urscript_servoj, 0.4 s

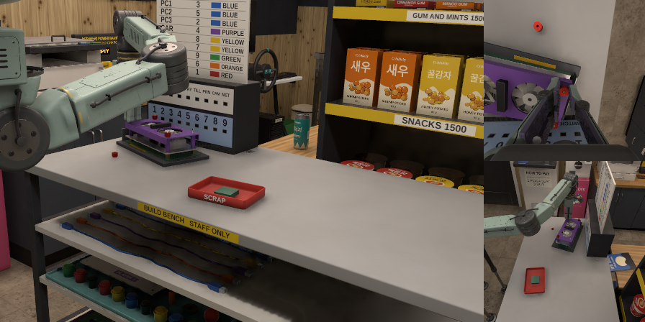R joints 2 103 -82 74 100 -101 -114, 710 351 92, 0 0 -100, -12 99 0, 13. Torso joints 619. Base. Camera -123 -876 400, 69 66 -29, 70 -72 4
servoj([0.0365, 1.7960, -1.4342, 1.2856, 1.7525, -1.7588, -1.9811])
rq_move(227)
set_torso([0.619])
set_base([0.000, 0.000, 0.0000])

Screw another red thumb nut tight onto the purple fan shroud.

servoj([0.0401, 1.8391, -1.4856, 1.2845, 1.8043, -1.7227, -1.0056])
rq_move(238)
set_torso([0.617])
